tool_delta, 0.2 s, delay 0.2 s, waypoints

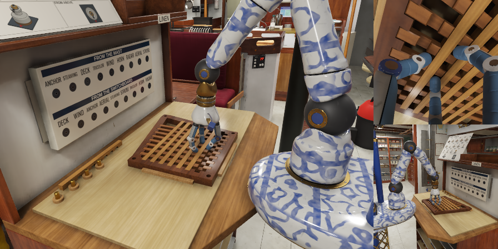R 48 441 762, -3 100 1, -92 -3 38, 40, tips 0 -15 147, 31 18 148, -30 16 147. Base. Camera 487, -1 43 90, 100 2 0

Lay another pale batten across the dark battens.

R500507493500500500503t500499500i503503498m500500500 B500500500
